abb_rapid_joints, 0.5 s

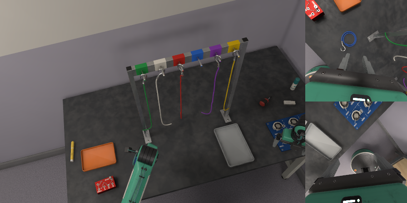R joints 110 6 -90 78 -71 97 -107, 573 74 225, 0 0 -100, 0 -100 0, 110. L joints 124 111 -94 116 76 -104 -96, 346 670 163, 28 22 -93, 96 -12 26, 41. Torso joints 446. Camera -51 358 1365, 48 28 -83, 37 -92 -10
T_ROB_R: MoveAbsJ [110.4,6.3,-89.6,78.0,-70.6,96.5,-107.0], vmax, fine, tool0;
T_ROB_R: g_MoveTo 110.0;
T_ROB_L: MoveAbsJ [123.7,111.5,-93.9,115.7,76.5,-104.0,-96.1], vmax, fine, tool0;
T_ROB_L: g_MoveTo 40.7;
Set_torso [446.2];

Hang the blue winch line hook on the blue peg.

T_ROB_R: MoveAbsJ [110.4,6.3,-89.7,78.1,-70.6,96.5,-107.0], vmax, fine, tool0;
T_ROB_L: MoveAbsJ [117.6,112.3,-106.9,108.2,82.4,-101.2,-84.4], vmax, fine, tool0;
